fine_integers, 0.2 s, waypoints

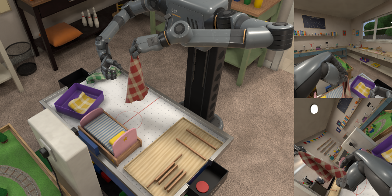R 462 -173 203, -14 99 0, 99 14 -1, 31, tips 17 23 123, 26 70 125, 6 70 125, -15 70 121. L 504 22 432, 9 -68 -73, -93 20 -30, 0, tips 15 -38 124, 24 -49 125, 6 -49 125, -13 -48 121. Base. Camera 1137 750 1070, -50 -52 -69, -70 72 -4
46246,-17334,20263,-11079,-12658,-11041,3079,1708,2307,12326,2565,7033,12468,560,7039,12455,-1469,7043,12073,50368,2229,43165,15360,-21442,9146,0,1493,-3836,12420,2365,-4911,12451,560,-4928,12541,-1262,-4771,12106,0,0,0

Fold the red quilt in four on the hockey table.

46255,-14632,20455,-11070,-12663,-11047,3093,1731,2247,12368,2612,7067,12457,560,7099,12428,-1512,7044,12070,50367,2232,43169,15358,-21445,9155,64,2014,-6526,11301,2273,-3403,11774,560,-4056,12094,-1303,-4835,12093,-7,0,4
